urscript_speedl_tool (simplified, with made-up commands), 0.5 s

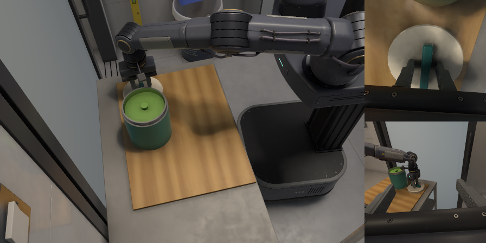R 135 564 1092, -79 11 -60, -60 0 80, 110. L -184 862 729, 0 100 0, -98 0 -21, 38. Base. Camera 1685, -5 83 56, 100 6 0

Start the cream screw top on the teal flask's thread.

right: speedl(in_tool([0.000, 0.000, 0.000, 0.00, 0.00, 0.00]), a=5)
right: rq_move(0)
left: speedl(in_tool([0.000, 0.000, 0.000, 0.00, 0.00, 0.02]), a=5)
left: rq_move(248)
set_base([0.000, 0.000, 0.000])
